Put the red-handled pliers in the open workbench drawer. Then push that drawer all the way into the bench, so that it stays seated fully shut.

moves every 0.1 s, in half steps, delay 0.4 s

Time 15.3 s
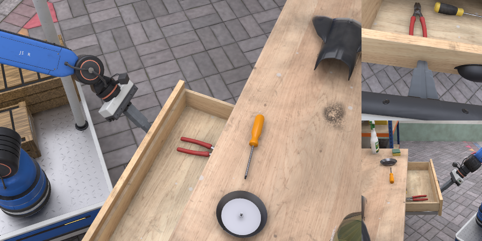C554 R475787448564571471458500409000

R593496460492502483500
R593496460492500483500
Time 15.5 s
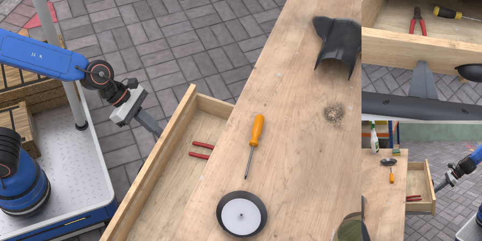C554 R484788443568566469459500409000

R593496458492500483500
R589498459493500486500
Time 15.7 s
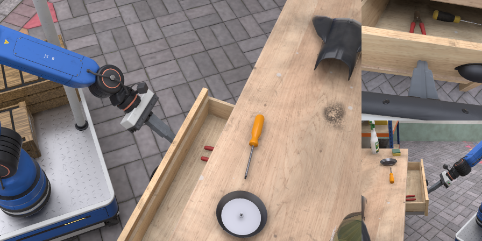C554 R496788438572560466458500409000

R584496462496500491500
R577496466
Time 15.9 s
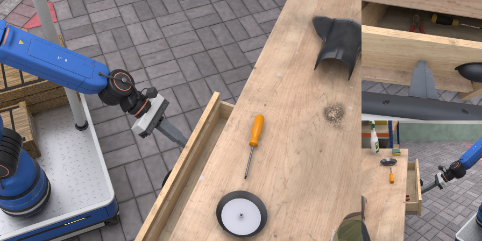C554 R503788435575557465458500409000

R565496471499500498500
R552496476
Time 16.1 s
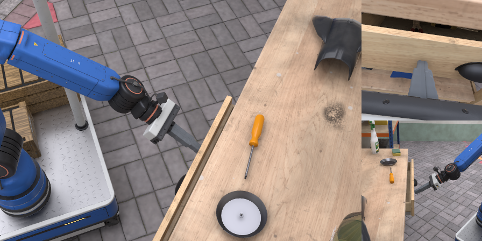C554 R512788431578552464458500409000

R535494484
R523494489
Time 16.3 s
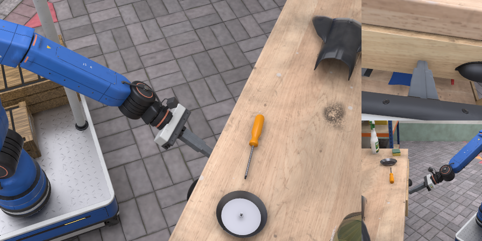C554 R522788426578551464458500409000

R518494492
R514496493
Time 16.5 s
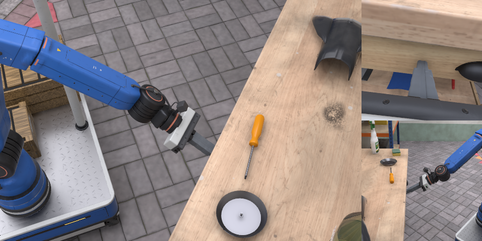C554 R526788424579550464458500409000

R514496495
R512496495
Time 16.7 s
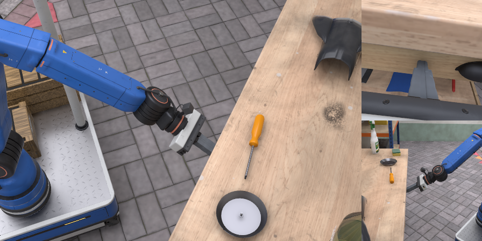C554 R529788423579550464458500409000

hold
R505496497
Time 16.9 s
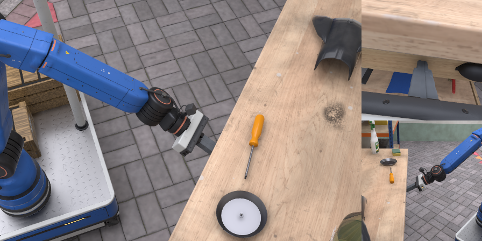C554 R531788422579550464458500409000

hold
hold
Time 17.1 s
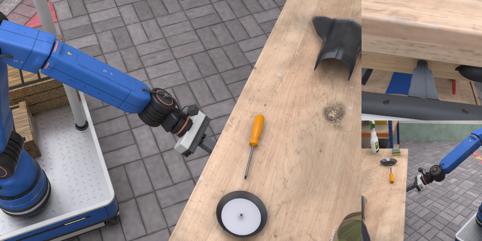C554 R532788422579550464458500409000

R491492504
R474490512500500500500
R451486523
R435484529500500502540
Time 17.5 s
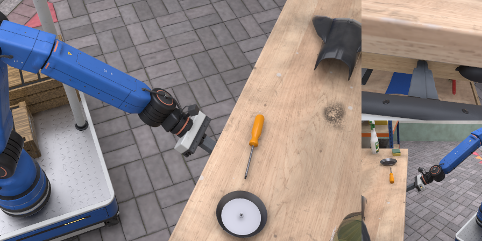C554 R531788422579550464458500409000

R421482536501500502540
R416484538501500502540
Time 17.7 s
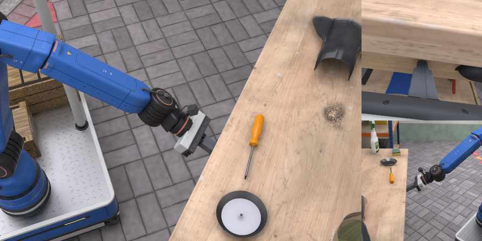C554 R529787423579550464458500409000

R420484538501500502540
R430486532501500504540
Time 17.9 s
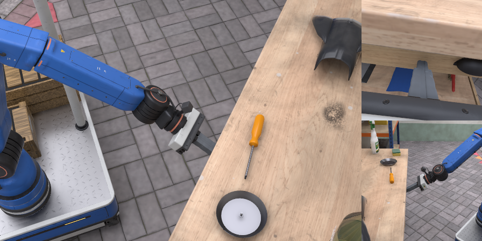C554 R524786425579550464458500409000

R446488525501500502540
R460490519501500502537
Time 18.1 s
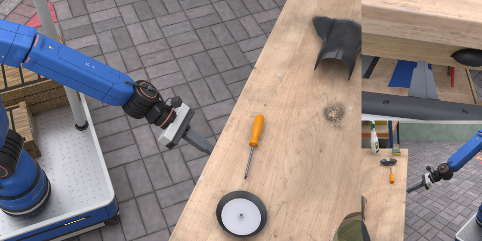C554 R515785429578551464458500409004

R479494511
R490496506
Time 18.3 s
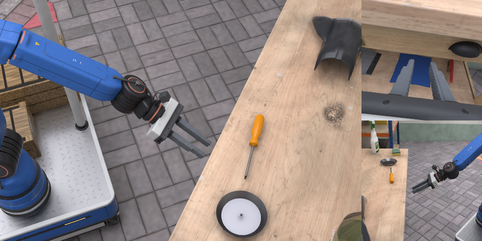C554 R506783433578552464458500409059

hold
hold
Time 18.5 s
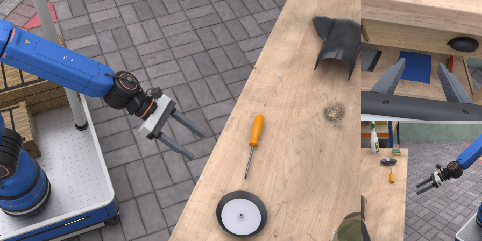C554 R503782435577553465458500409081

hold
hold
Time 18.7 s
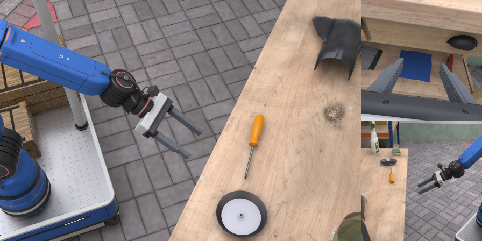C554 R503783435577553465458500409081

hold
hold
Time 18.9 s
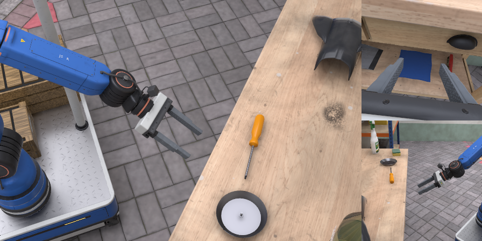C554 R502783435577553465458500409081

hold
hold
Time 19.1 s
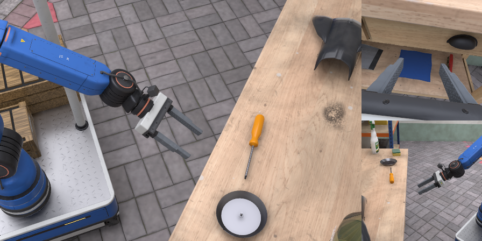C554 R502783435577553465458500409081

hold
hold
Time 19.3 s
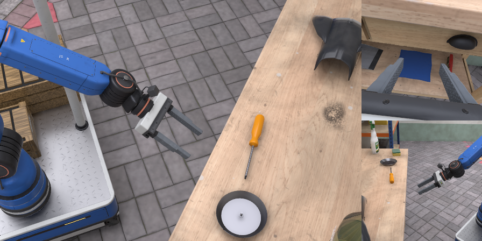C554 R502783435577553465458500409081

hold
hold
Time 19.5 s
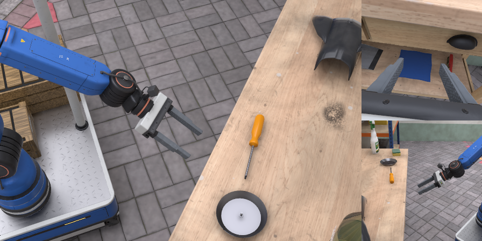C554 R502783435577553465458500409081

done
